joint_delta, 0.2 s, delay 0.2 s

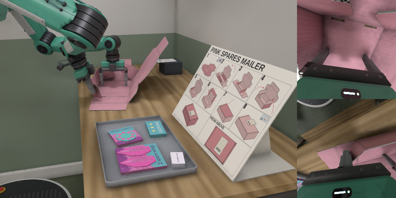R joints 62 16 -110 106 34 -76 121, 431 21 49, 34 5 -94, 24 96 14, 0. L joints 23 22 -36 89 30 -95 -71, 548 200 15, 0 0 -100, 97 -23 0, 110. Torso joints 787. Base. Camera 387 -1108 436, 24 90 -36, 97 -26 0

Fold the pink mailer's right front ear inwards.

R509458546422576561441501 L494499498492495518498500 T499 B500500500
